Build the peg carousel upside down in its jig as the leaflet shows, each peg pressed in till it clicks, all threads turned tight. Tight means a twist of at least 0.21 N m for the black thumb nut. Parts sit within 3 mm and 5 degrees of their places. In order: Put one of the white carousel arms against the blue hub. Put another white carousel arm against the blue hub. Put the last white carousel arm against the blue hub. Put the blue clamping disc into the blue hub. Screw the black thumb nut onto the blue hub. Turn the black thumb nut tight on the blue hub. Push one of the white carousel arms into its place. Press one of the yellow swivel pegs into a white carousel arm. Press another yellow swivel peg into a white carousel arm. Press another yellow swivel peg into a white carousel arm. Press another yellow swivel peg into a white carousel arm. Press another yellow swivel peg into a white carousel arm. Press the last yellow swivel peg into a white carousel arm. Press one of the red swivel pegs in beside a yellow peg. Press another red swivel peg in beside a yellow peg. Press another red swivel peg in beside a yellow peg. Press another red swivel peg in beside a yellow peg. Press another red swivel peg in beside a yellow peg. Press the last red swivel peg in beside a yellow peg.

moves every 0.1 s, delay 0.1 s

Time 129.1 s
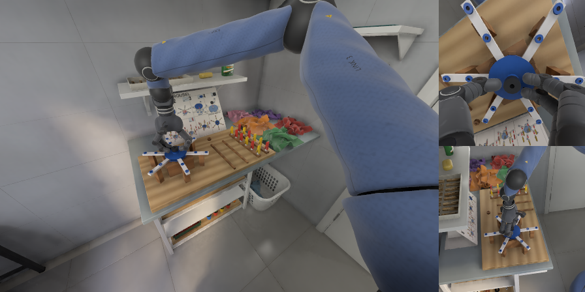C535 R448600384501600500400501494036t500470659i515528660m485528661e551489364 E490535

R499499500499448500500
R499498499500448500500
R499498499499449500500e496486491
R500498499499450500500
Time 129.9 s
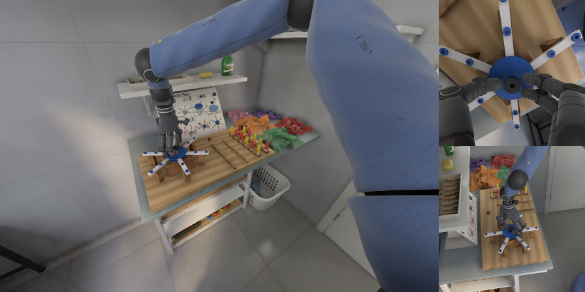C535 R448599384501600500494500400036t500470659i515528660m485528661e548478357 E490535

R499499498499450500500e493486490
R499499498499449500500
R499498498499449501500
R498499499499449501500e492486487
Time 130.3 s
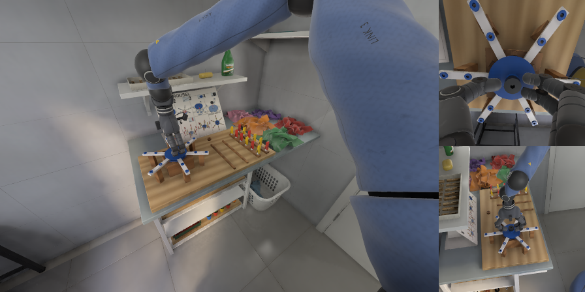C535 R448599384502600500561499421036t500470659i515528660m485528661e545472352 E490535

R499499499500449500500
R499498499500449500500
R499498498499448500500
R500499499499447500500e489485486
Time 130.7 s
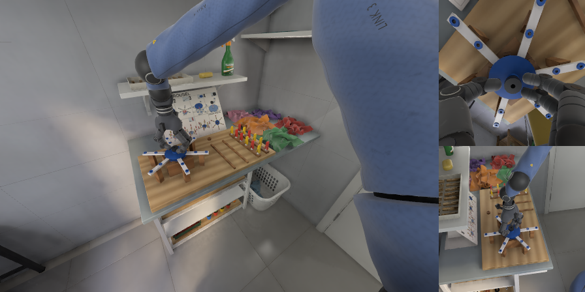C535 R448599384502600500599499485036t500470659i515528660m485528661e541465346 E490535

R500499499499447501500
R499498498499447501500e487485483
R500499498499446500500
R500499498499447500500
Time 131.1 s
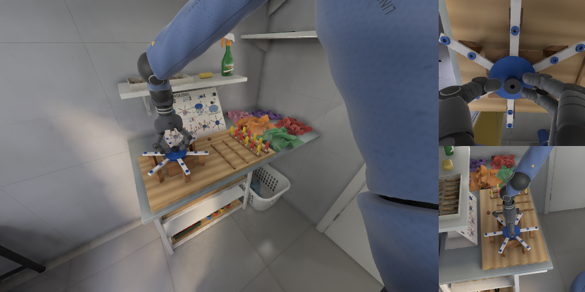C535 R448599384501600500581499559036t500470659i515528660m485528661e536458339 E490535

R500499499499447500500
R500499499499446500500
R499498499500455501500
R499498499500477501500
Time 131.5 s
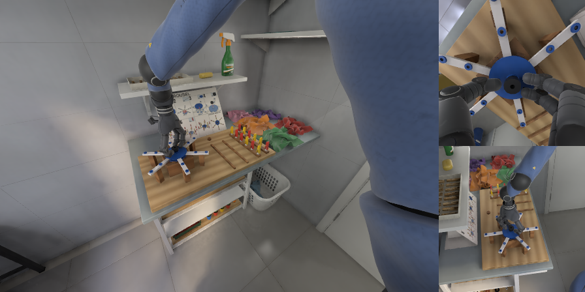C535 R448599384502600500515500599036t500470659i515528660m485528661e529452331 E490535

hold
hold
hold
hold
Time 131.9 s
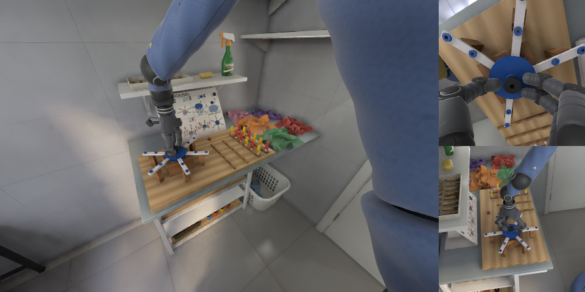C535 R448599384501600500494500600036t500470659i515528660m485528661e528451329 E490535

Rt500506500i500495500m500494500
hold
Ri500495500
Rt500503500i500495500m500494500
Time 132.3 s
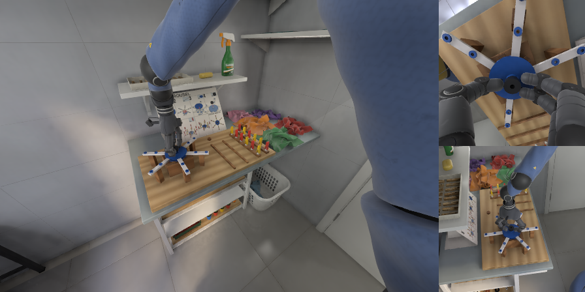C535 R448599384501600500495500600027t500474659i515524660m485524661e528451329 E490535

Rt500497500i500495500m500494500
Ri500495500
Rt500499499i500499499m500499499
Rt500503499i500499499m500498499
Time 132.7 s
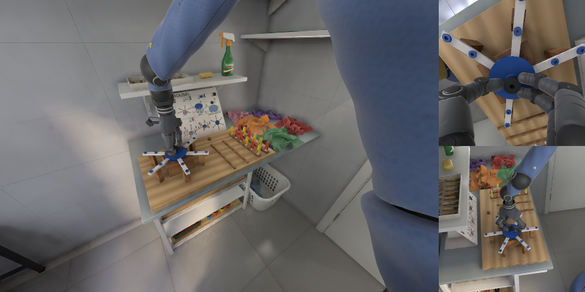C535 R448599384501600500495500600024t500473659i515520661m485519661e528451329 E490535

Rt500505498i500498498m500497498
hold
Rt500504499i500497499m500496498
R500499499
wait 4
R499499499500506500500
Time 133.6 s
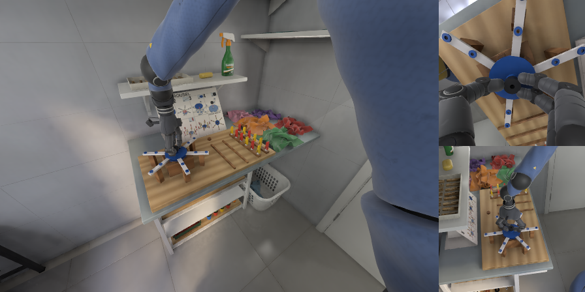C535 R448599384501600500495500600021t500475658i515520660m485519660e528451329 E490535

R499499499500519500500
R499499499501529500500
R499499499501533499500t500504499i500497499
R499499499500534499500t500504498m500496498
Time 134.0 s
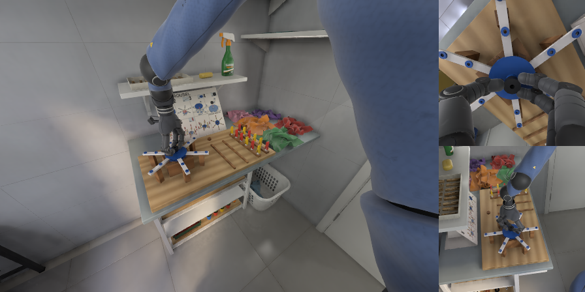C535 R448599384501600500524500597021t500475658i515520660m485519660e531452332 E490535

R499499499500534500500t500505498i500496498m500495498
R499499499501533500500
R499499499501533500500
R499499499501533500500
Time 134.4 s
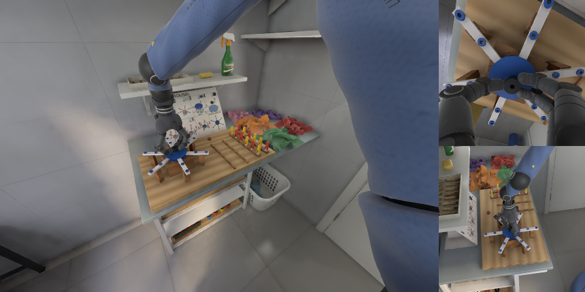C535 R448599384501600500568500573021t500476658i515520660m485519660e535457338 E490535

R499499499501533500500
R499499499501534500500
R499499499500534500500
R499499499500533500500
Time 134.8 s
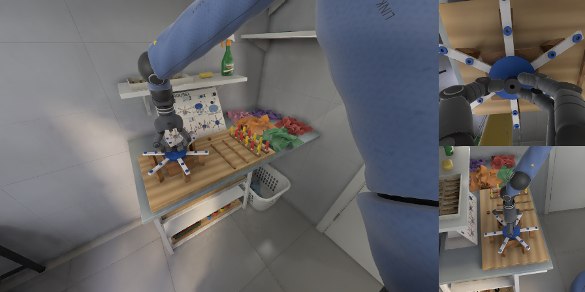C535 R448599384500600500595500532021t500476658i515520660m485519660e540461343 E490535

R499499499501533499500
R499499499501534499500
R499499499501534500500
R500499499501534500500
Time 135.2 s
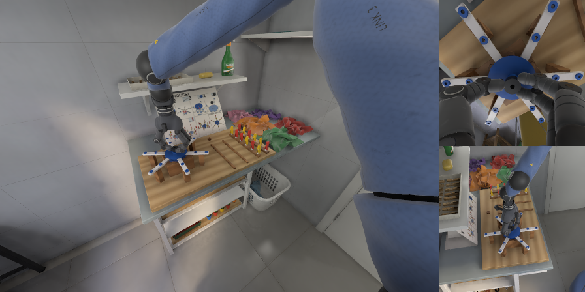C535 R448599384501600500599499483021t500476658i515520660m485519660e543466348 E490535

R500499499500533500500
R499499499500533500500
R499499499501534500500
R499499499501534499500
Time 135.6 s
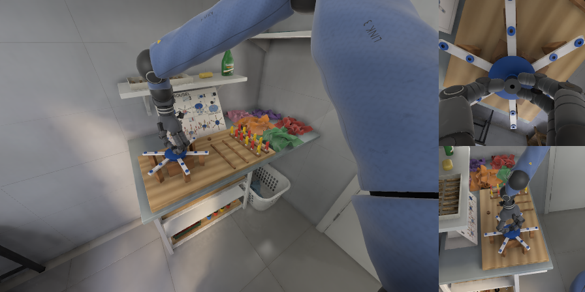C535 R448599384500600500579500439020t500476658i515519660m485519660e546472352 E490535

R499499499500534499500
R499499499500534500500
R500499499501533500500
R500499499501533500500
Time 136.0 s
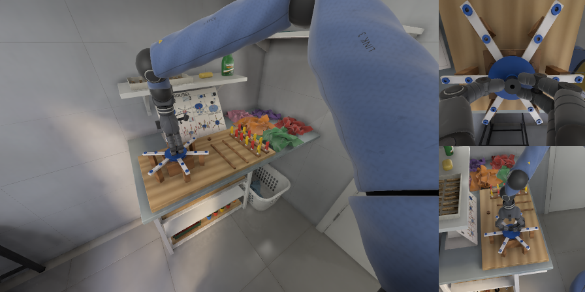C535 R448599384500600500540500408020t500476658i515519660m485519660e548477356 E490535

R499499499501533500500
R499499499500533499500
R499499499500534499500
R499499499501534500500
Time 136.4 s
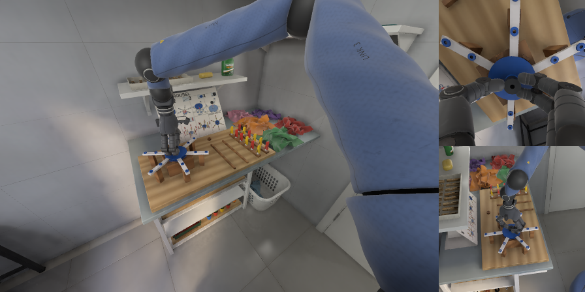C535 R448599384501600500493500400020t500476658i515519660m485519660e550482360 E490535

R500499499501534500500
R500499499500533500500
R499499499500534500500
R499499499501534499500
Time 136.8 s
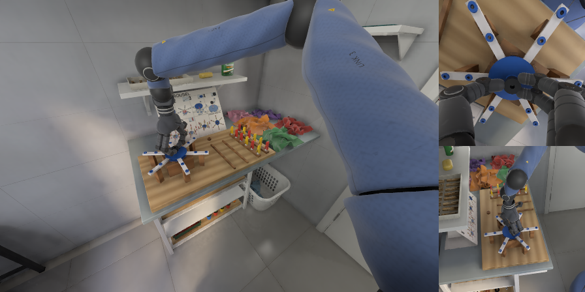C535 R448599384501600500446501416020t500476658i515519660m485519660e551487363 E490535

R499499499501534499500
R499499498501533500500
R499499498500533500500
R500499499500533500500
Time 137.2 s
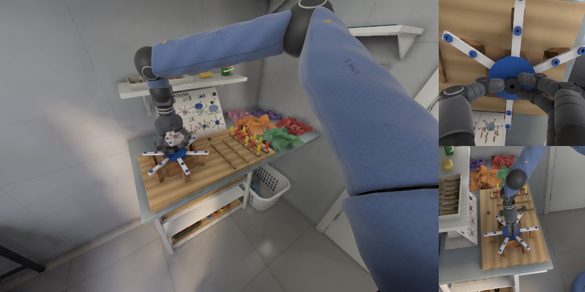C535 R449600384501600501413501451020t500476658i515519659m485519660e552492365 E490535

R499499499501534500500
R499499498501534500500
R499499498500534500500
R499499499500533500500
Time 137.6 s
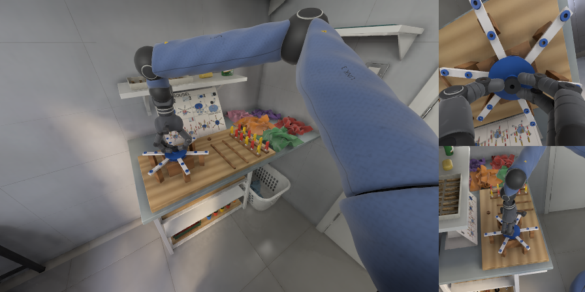C535 R448600384501600500400501499020t500476658i515519659m485519660e553497368 E490535

R499499499500533500500
R499499499501534500500
R499499499501534499500
R499499498500533499500
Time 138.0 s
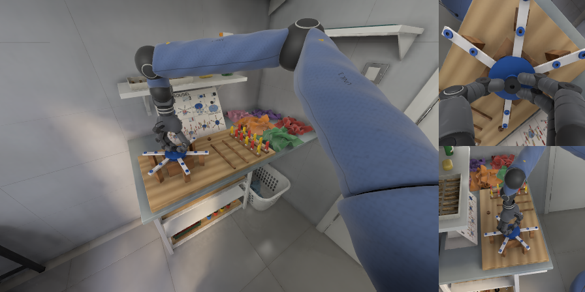C535 R448600384501600500412501547020t500476658i515519659m485519660e554501370 E490535

R499499498500533500500
R499499499501533500500
R499499499501534500500
R499499499501527500500
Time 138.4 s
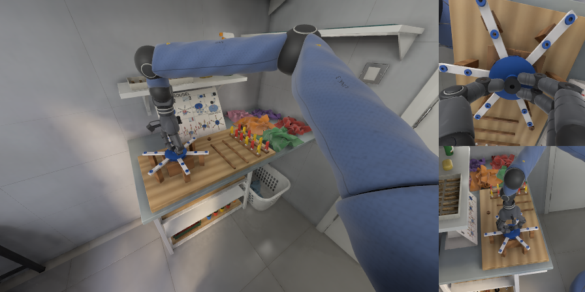C535 R448600384501600500444501583020t500476658i515519659m485519660e553504371 E490535

R499499499500515500500
hold
Rt500503499i500498500m500497499
hold
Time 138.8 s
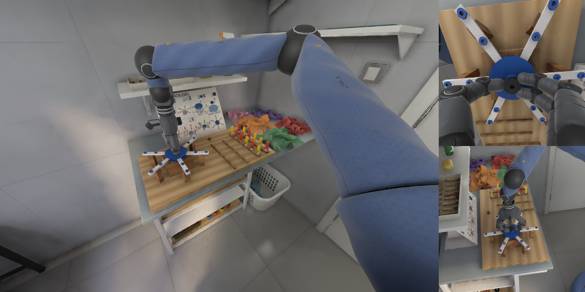C535 R448600384501600499461501592020t500476658i515519659m485519660e553504371 E490535

Rt500502499m500498499e499495498
Rt500501500i500499500m500499500
Rt500499500i500501500m500501500
Rt500497500i500503500m500503500
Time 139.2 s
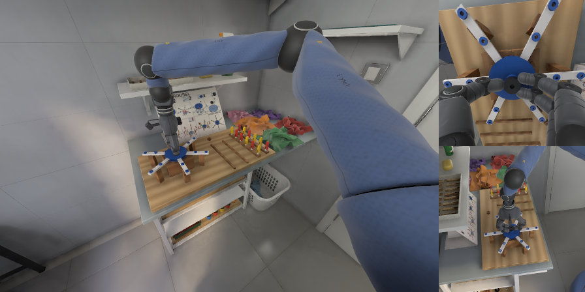C535 R448600384501600500461501592021t500475659i515520660m485519660e553502370 E490535

Rt500496500i500504500m500504500
Rt500494500i500508500m500509500
Rt500496500
Rt500499500m500505500
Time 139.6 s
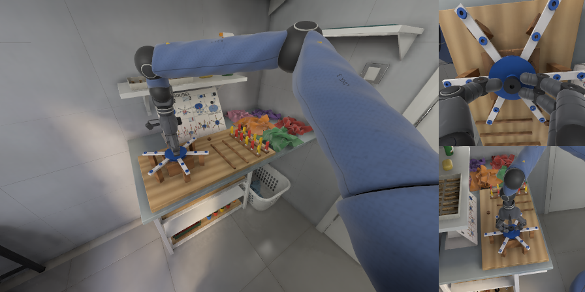C535 R448600384501600499461501592032t500470659i515525660m485525660e553502370 E490535

hold
hold
R499499499500492500500e499489495
R500499499500474500500e498478490
R500498498500460500500
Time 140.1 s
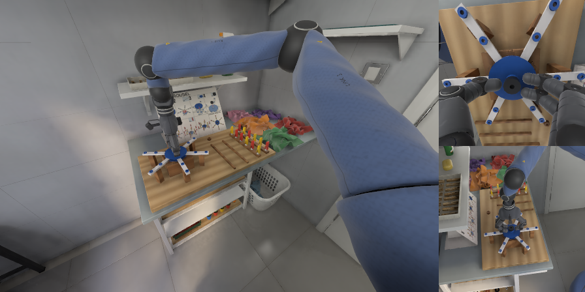C535 R448600384501600499457501590035t500470659i515528660m485528660e553501369 E490535

R500498498499454500500e499486494
R500499500499452500500
R499498500499452500500e498488494
R499499499499450500500
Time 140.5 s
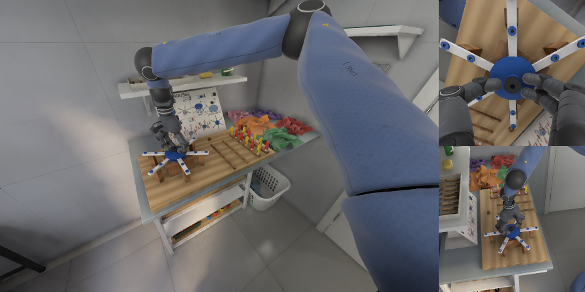C535 R449600384502600500412502548035t500470659i515528660m485528660e552493366 E490535

R499498499499450500500e498488493
R499499499499449500500
R499498500499449500500e497486492
R499499499499449500500
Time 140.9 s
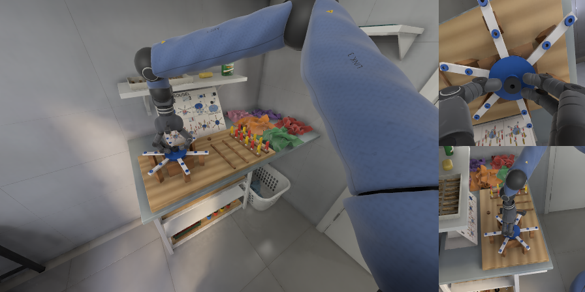C535 R448600384502600500403501476035t500470659i515528660m485528660e551487363 E490535

R499499499499449501500e497486492
R499499500499449501500
R500498500500451500500
R500499499500454500500e497495496
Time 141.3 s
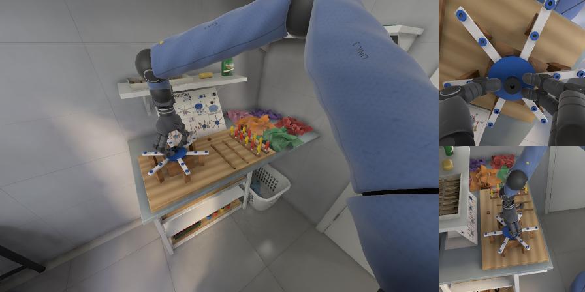C535 R448600384501600499446500416035t500470659i515528660m485528660e549481359 E490535

R498499498499455500500
R499499499499454500500
R499498499499451500500e493486490
R499498499499449500500
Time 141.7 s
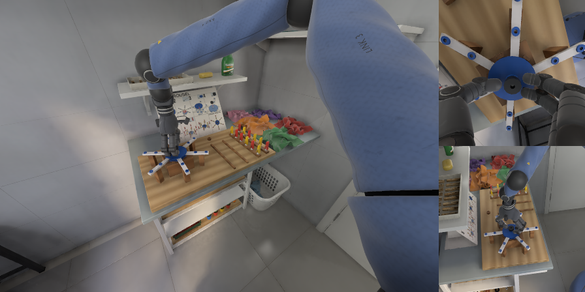C535 R448600384502600499510499401035t500470659i515528660m485528660e547477356 E490535

R499498499499449501500
R499499499499449501500e492486489
R499499498500449501500
R498499498500448500500
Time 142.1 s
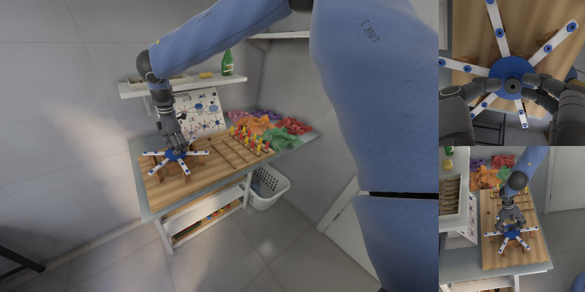C535 R448600384501600499575498434035t500470659i515528660m485528660e544470351 E490535

R499499499499447500500e488485486
R499499499499446500500
R499498498499447501500
R500498498499447501500e488486484
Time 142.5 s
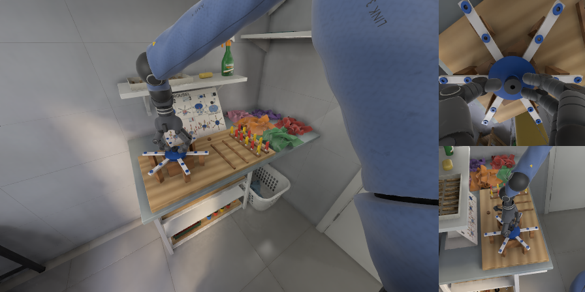C535 R448600384502600500600498506035t500470659i515528660m485528660e539463344 E490535

R500499499499446500500
R500499498499446500500
R499499498499446501500
R500498499499447501500
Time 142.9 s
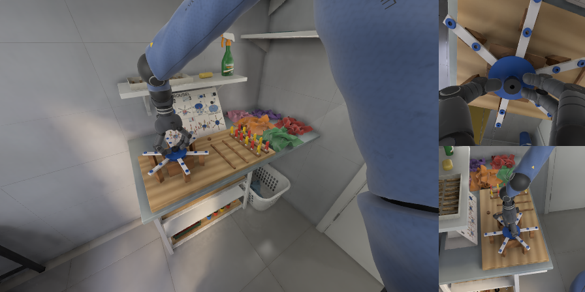C535 R448600384502600500566499575035t500470659i515528660m485528660e533456337 E490535

R500499499499447500500e482488482
R500499499499458500500
R499498499500479500500
hold
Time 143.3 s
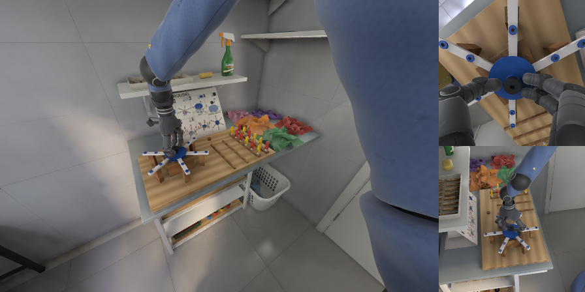C535 R448600384502600500500500600035t500470659i515528660m485528660e527451329 E490535

R500499499
hold
hold
R499499499500500500500
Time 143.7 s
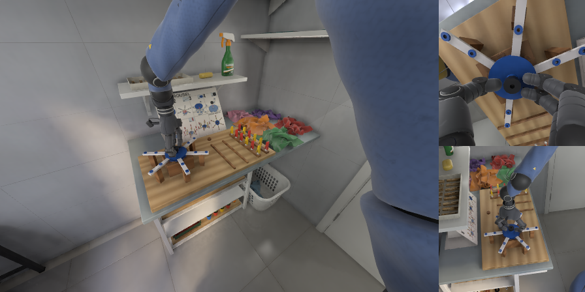C535 R448600384501600500495500600035t500470659i515528660m485528660e527451329 E490535

R499499499
hold
Rt500507500i500495500m500494500
hold
Ri500495500
Rt500498500i500495500m500494500
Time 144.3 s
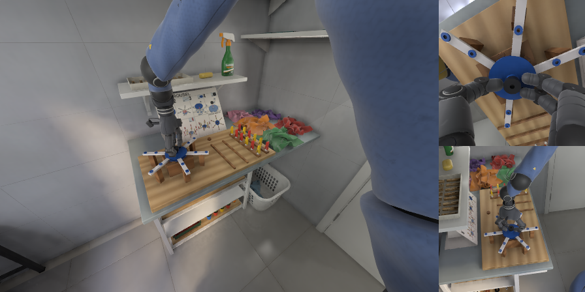C535 R448600384501600500495500600028t500474659i515525660m485525661e527451329 E490535

Ri500495500m500494500
Ri500495500m500499499
Ri500495500m500501499
Ri500495500
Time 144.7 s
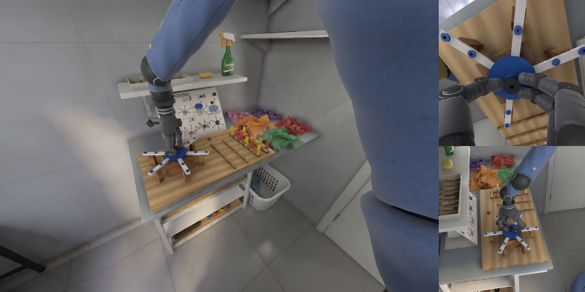C535 R448600384501600500495500600025t500473659i515520660m485520661e527451329 E490535

Rt500503499i500499499m500497499
Rt500505498i500499498m500496499
hold
Ri500498499m500497499
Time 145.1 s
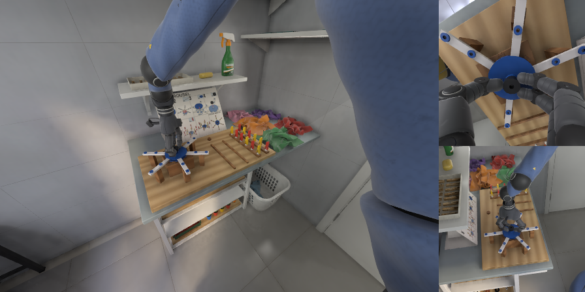C535 R448600384501600500495500600022t500474658i515519660m485520660e527451329 E490535

Rm500497499
Rt500504499i500497499m500496499
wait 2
R499499498500507500500
R499499498500520500500
R499499499501530500500
R499499499501534500500m500495499
